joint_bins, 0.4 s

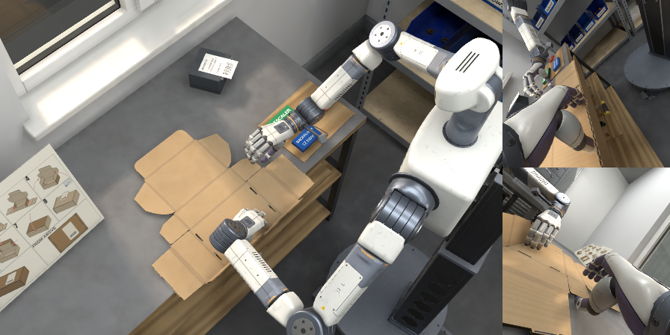R joints 69 22 -120 78 66 32 8, 538 84 837, 23 67 -71, 23 67 71, 46, tips 15 17 124, 21 77 125, 4 77 125, -12 77 122, -27 80 109. L joints 6 53 -16 100 89 -77 -86, 418 303 815, 13 -3 -99, 12 99 -1, 85, tips 15 3 124, 21 -97 125, 4 -97 125, -12 -98 122, -28 -98 106. Torso joints 729. Base. Camera 8 929 2538, 27 -41 -87, -82 -57 1

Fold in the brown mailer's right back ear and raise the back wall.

127 117 130 121 137 124 123 121 128 128 128 128 128 128 128 128 128 128 128 128 128 128 128 118 129 134 132 128 138 119 225 128 128 128 128 128 128 128 128 128 128 128 128 128 128 128 127 128 128 128
